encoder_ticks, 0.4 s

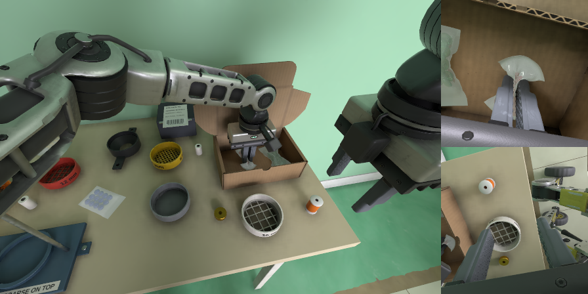R joints 145 52 -126 137 -60 76 150, 279 -186 191, 0 0 -100, -98 -20 0, 52. L joints 95 -6 -115 63 107 -70 77, 477 -68 22, 0 0 -100, -20 98 0, 6. Torso joints 352. Base. Head 1 45. Camera 121 2 427, 70 1 -71, 2 -100 0
3703,2636,615,3612,1363,2911,3754,52,3131,1976,739,2763,3266,1253,2920,6,352,0,0,2048,2061,2562

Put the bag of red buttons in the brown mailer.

3703,2636,615,3612,1363,2912,3754,52,3127,1975,738,2760,3263,1255,2920,33,352,0,0,2048,2063,2561
